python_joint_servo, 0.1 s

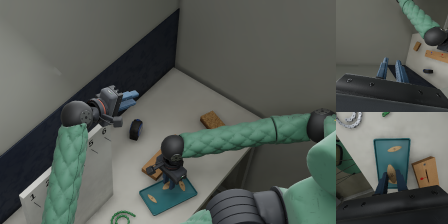R joints 60 -2 -96 88 61 -83 -32, 547 317 75, -2 3 -100, 82 58 0, 22. L joints -11 54 32 127 110 -64 54, 578 447 519, 53 -78 -32, -18 27 -95, 22. Torso joints 855. Camera -518 554 1786, 63 -12 -77, -13 -99 5
right.servo_j([1.051, -0.026, -1.676, 1.541, 1.066, -1.441, -0.565])
right.gripper.move(0.022)
left.servo_j([-0.193, 0.950, 0.563, 2.222, 1.923, -1.118, 0.947])
left.gripper.move(0.022)
torso.move(0.855)

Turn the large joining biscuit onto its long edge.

right.servo_j([1.087, -0.022, -1.615, 1.580, 1.117, -1.477, -0.567])
right.gripper.move(0.015)
left.servo_j([-0.194, 0.950, 0.563, 2.221, 1.923, -1.118, 0.946])
